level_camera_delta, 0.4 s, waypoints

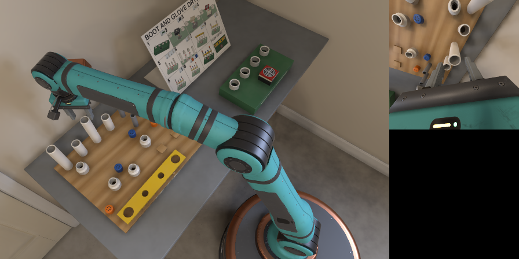R -383 800 514, 0 100 0, -100 0 -1, 51. Base. Camera 989, 0 87 50, 100 0 0

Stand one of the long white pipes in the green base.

R500555501499501500500 B500500500
